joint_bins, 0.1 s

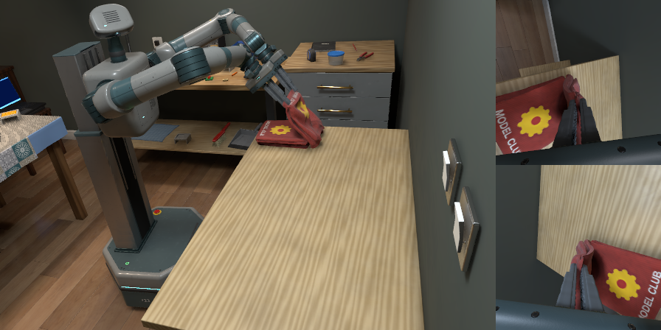R joints 112 15 -105 101 -111 73 7, 717 8 991, 64 2 -77, -77 10 -63, 8. L joints 113 39 -109 107 -107 57 156, 736 150 991, 60 -19 -77, 77 -11 63, 8. Torso joints 589. Base. Camera 866 -1427 1572, -20 84 -51, 98 17 -10

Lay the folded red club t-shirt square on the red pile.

127 128 127 132 126 129 133 12 128 130 126 133 125 128 133 12 128 128 128 128
